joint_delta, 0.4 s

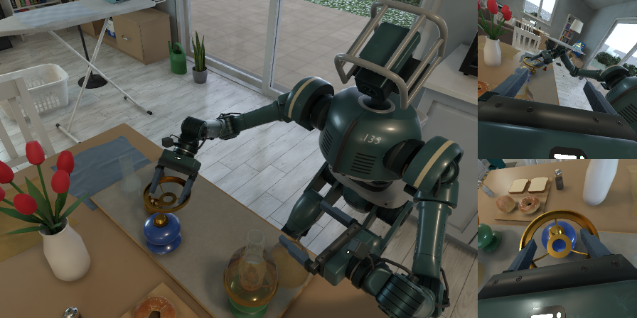R joints 41 45 -21 106 -124 72 5, 585 -258 160, 71 33 -62, 43 -90 1, 86. L joints 52 27 -7 90 -64 89 -31, 485 139 331, -3 -100 -7, -98 2 17, 110. Torso joints 262. Base. Camera 901 379 880, -52 -56 -64, -76 65 4

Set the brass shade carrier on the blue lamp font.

R569435453379506474417505 B500500500
